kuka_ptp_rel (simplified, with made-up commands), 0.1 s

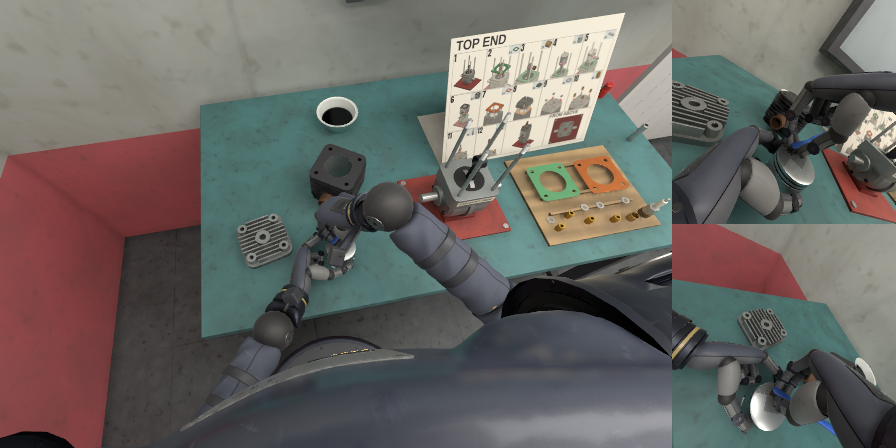R joints -1 21 -29 125 17 -80 4, 376 -96 76, -8 -6 -99, 82 57 -10, 6, tips 15 38 124, 24 58 125, 5 58 125, -10 43 56, -22 42 51. L joints -14 9 -40 93 9 -1 66, 363 -100 31, 17 -93 -33, -98 -18 0, 55, tips 14 -10 124, 24 -80 126, 6 -81 125, -10 -43 56, -22 -42 51. Torso joints 724. Base. Head -16 63. Camera 112 -20 687, 43 -12 -89, -27 -96 0

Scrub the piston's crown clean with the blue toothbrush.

R: PTP_REL {A1 0.65, A2 1.74, A3 2.13, A4 -1.00, A5 3.22, A6 1.05, A7 -1.22}
R: GRIP(0.0)
L: PTP_REL {A1 0.15, A2 -0.41, A3 0.04, A4 -0.32, A5 -0.15, A6 -0.25, A7 -0.14}
L: GRIP(40.6)
